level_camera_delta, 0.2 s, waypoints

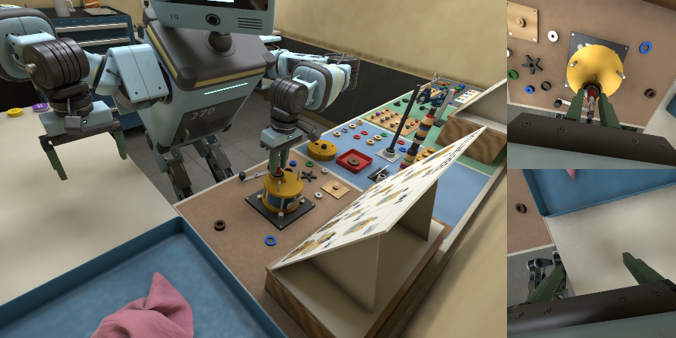R -319 367 475, 0 100 0, -75 0 -66, 110. L 96 453 612, 0 100 0, -75 0 -66, 27. Base. Camera 577, 4 61 79, 100 -6 0

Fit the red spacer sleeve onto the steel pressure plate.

L500499500500500500503 B500500500
